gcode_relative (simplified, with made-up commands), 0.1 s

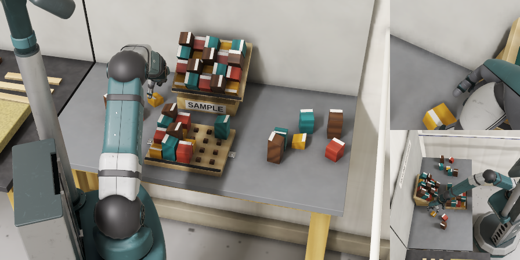R 265 665 60, -22 19 -96, 65 76 0, 35, tips 15 12 125, 15 82 126, 7 43 74. Base. Camera 52 -913 1270, 16 73 -66, 97 -25 -4

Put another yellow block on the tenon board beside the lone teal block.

G91 G1 X-0.4 Y0.1 Z-9.5 A0.0 B0.0 C0.0 S35.6
